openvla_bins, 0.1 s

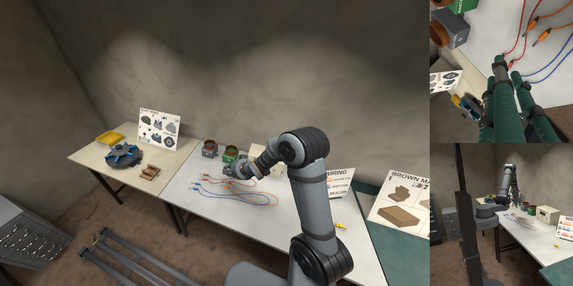R 77 160 843, -33 20 92, 72 68 11, 30. Base. Camera 842, 0 -77 -64

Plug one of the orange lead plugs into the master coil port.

133 134 136 130 119 127 59 128 128 128
